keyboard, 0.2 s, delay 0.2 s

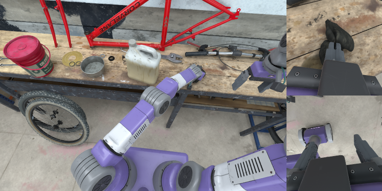R 420 489 310, 0 100 0, 99 0 -11, 92. L 349 746 581, 43 71 55, 79 0 -61, 4. Camera 779, 0 87 49, 100 0 0

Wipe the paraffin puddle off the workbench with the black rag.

L> a27 w3 x4
